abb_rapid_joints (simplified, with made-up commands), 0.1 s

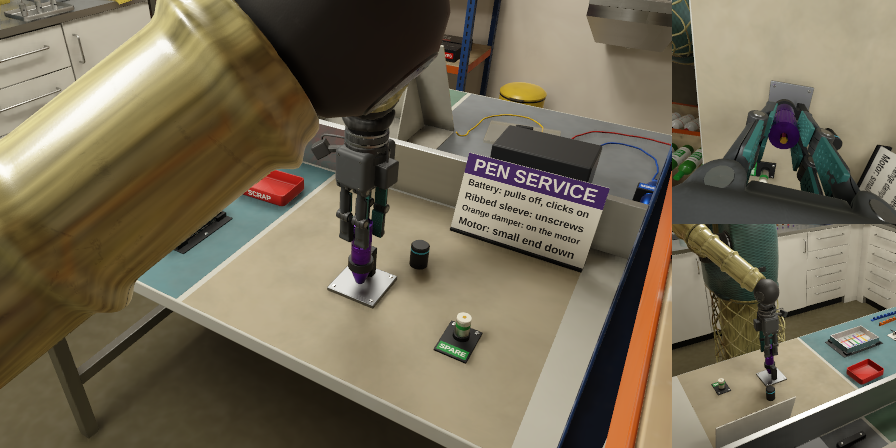R joints 130 29 32 89 -49 -62 -54, 832 -260 126, -1 0 -100, 99 -10 -1, 30. Torso joints 604. Base. Camera 192 -623 632, 69 45 -56, 55 -84 1
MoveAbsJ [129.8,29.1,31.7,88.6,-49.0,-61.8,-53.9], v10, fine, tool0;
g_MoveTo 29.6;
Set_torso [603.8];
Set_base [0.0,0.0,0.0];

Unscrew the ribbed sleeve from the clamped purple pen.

MoveAbsJ [129.9,29.1,31.9,88.1,-48.8,-62.3,-54.3], v40, fine, tool0;
g_MoveTo 24.2;
